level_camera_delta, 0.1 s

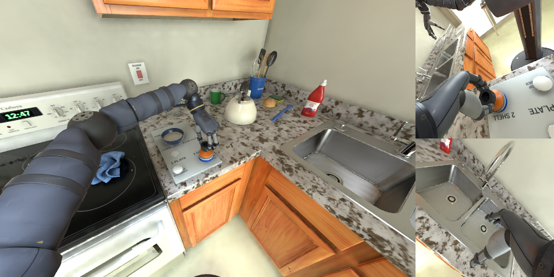R 573 256 78, 0 100 0, 75 0 66, 96, tips 15 -12 123, 21 106 124, 4 106 125, -13 107 122, -28 104 102. L -8 374 423, 1 100 1, -70 0 72, 33, tips 17 -22 124, 24 -70 125, 7 -70 125, -10 -43 56, -22 -42 51. Base. Head 4 39. Camera 448, 0 63 78, 100 0 0

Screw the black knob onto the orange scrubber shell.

R501501501500500500500 L501503501499545501485t501463486i498519494m499517494r500501500l500500500 B500500500 E499500
